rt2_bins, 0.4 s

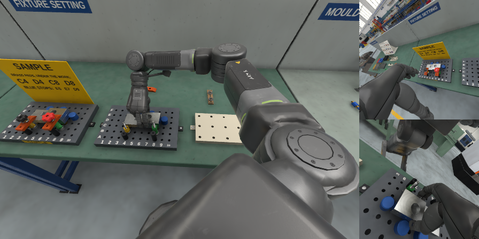R 440 -173 70, 0 0 -100, -73 68 0, 51, tips 15 13 124, 24 79 125, 7 79 126, -10 43 55, -22 42 51. L 429 165 429, 0 0 -100, -100 0 0, 96, tips 15 12 123, 21 -106 124, 4 -106 125, -13 -107 122, -28 -104 102. Base. Head -38 51. Camera 59 -47 545, 48 -39 -79, -62 -79 1

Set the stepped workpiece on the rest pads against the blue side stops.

0 130 127 127 128 128 128 158 128 128 128 128 128 128 128 128 128 128 128 128 128 128 128 128 128 128 128 128 128 0 128 128 128 128 128 128 128 128 128 128 128 128 128 128 128 128 128 128 128 128
